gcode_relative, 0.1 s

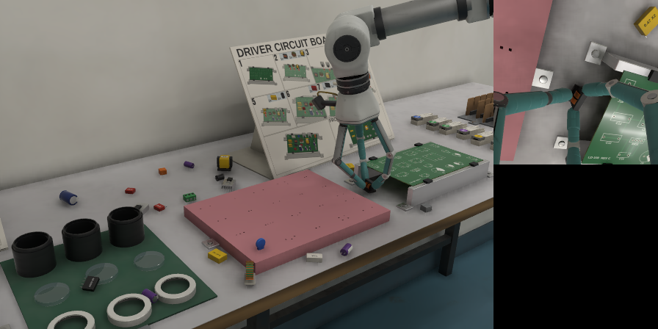R 345 -518 23, -15 -20 -97, -59 -77 24, 18, tips 0 -12 197, 16 6 199, -16 6 199. Base. Camera 81 426 457, 46 -80 -38, -87 -50 0

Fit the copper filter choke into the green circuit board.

G91 G1 X0.2 Y-0.1 Z7.8 A0.0 B0.0 C0.0 S3.3
